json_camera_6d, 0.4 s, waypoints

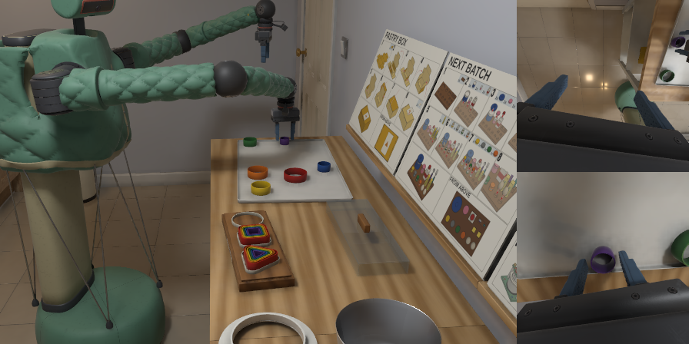R 110 -146 2137, 0 93 37, -98 6 -17, 52. L 31 -517 2307, 0 93 38, -14 37 -92, 110. Base. Camera 704, 0 -93 -38
{"right": {"position": [0.110, -0.146, 2.137], "rotation": [0.180, 0.368, -0.912, -0.984, 0.064, -0.169], "gripper": 0.052}, "left": {"position": [0.031, -0.517, 2.307], "rotation": [0.990, 0.055, -0.129, -0.140, 0.374, -0.917], "gripper": 0.110}, "base": [0.000, 0.000, 0.000]}

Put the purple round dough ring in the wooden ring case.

{"right": {"position": [0.110, -0.140, 2.140], "rotation": [0.180, 0.369, -0.912, -0.984, 0.064, -0.168], "gripper": 0.052}, "left": {"position": [0.031, -0.517, 2.307], "rotation": [0.990, 0.055, -0.129, -0.141, 0.373, -0.917], "gripper": 0.110}, "base": [0.000, 0.000, 0.000]}
